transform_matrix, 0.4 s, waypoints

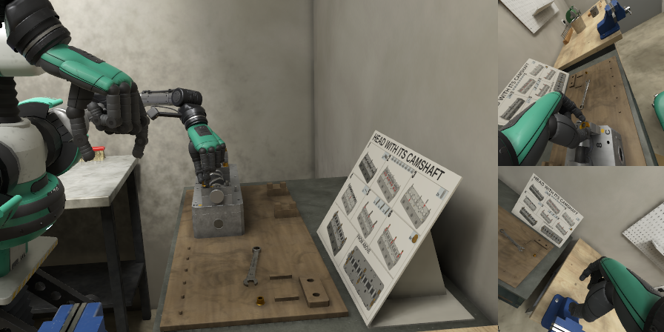R 347 -347 1215, 0 0 -100, 100 1 0, 30, tips 15 16 125, 15 78 126, 6 44 74, -10 40 66, -22 39 59. L 435 176 1015, 2 -4 -100, -44 90 -4, 7, tips 18 -31 125, 16 -60 126, 7 -45 63, -10 -43 56, -22 -41 51. Base. Camera 492 -944 1341, 5 97 -26, 100 -6 -5
right matrix: -0.008 1.000 0.000 0.347 1.000 0.008 -0.003 -0.347 -0.003 0.000 -1.000 1.215; gripper: 0.030; thumb: 0.015 0.016 0.125; index: 0.015 0.078 0.126; middle: 0.006 0.044 0.074; ring: -0.010 0.040 0.066; little: -0.022 0.039 0.059
left matrix: -0.898 -0.441 0.016 0.435 -0.441 0.897 -0.042 0.176 0.004 -0.045 -0.999 1.015; gripper: 0.007; thumb: 0.018 -0.031 0.125; index: 0.016 -0.060 0.126; middle: 0.007 -0.045 0.063; ring: -0.010 -0.043 0.056; little: -0.022 -0.041 0.051
base: 0.000 0.000 0.000

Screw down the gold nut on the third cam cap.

right matrix: -0.008 1.000 0.000 0.348 1.000 0.008 -0.003 -0.347 -0.003 0.000 -1.000 1.215; little: -0.021 0.039 0.060
left matrix: -0.327 -0.944 0.045 0.435 -0.945 0.326 -0.017 0.176 0.001 -0.048 -0.999 1.014; gripper: 0.009; thumb: 0.016 -0.030 0.125; index: 0.015 -0.064 0.126; middle: 0.007 -0.044 0.067; ring: -0.010 -0.041 0.060; little: -0.022 -0.040 0.054
